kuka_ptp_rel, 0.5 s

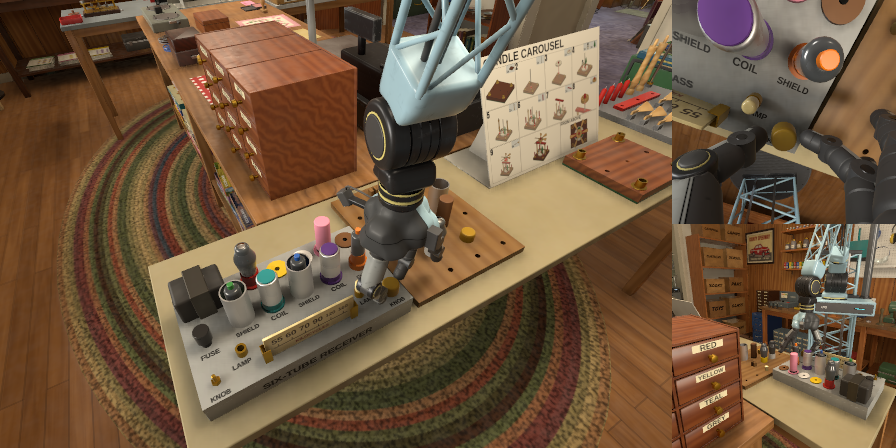R joints -2 33 -18 127 24 23 60, 555 -114 79, 1 0 -100, -9 -100 0, 35, tips 0 -31 176, 30 101 174, 0 28 178, -30 100 174. Torso joints 506. Camera 398 239 560, 44 -59 -68, -82 -58 -3

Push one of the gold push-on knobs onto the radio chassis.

PTP_REL {A1 -1.45, A2 -1.97, A3 -1.72, A4 -0.07, A5 -1.28, A6 2.19, A7 1.17}
GRIP(35.9)
SET_index({index_x 0.0, index_y 13.2, index_z -10.1})
SET_ring({ring_x 0.0, ring_y 15.5, ring_z -10.4})
